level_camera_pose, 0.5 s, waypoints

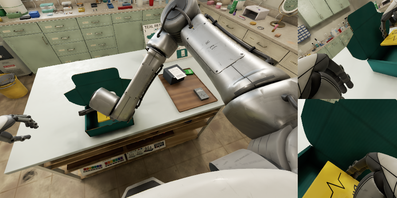R -191 536 363, 0 100 2, -26 -2 97, 94, tips 10 -3 134, 26 106 136, 7 107 135, -11 46 60. L -486 490 225, 14 96 24, -18 26 -95, 26, tips 15 -29 135, 25 -72 135, 6 -71 135, -12 -72 131. Base. Head -19 51. Camera 1453, 0 78 63, 100 0 0
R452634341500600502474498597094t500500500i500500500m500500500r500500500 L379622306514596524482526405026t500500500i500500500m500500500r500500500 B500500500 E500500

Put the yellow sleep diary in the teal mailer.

R445635340499600502475498597079t499535500i499484502m499483500 L379623306 B501500500
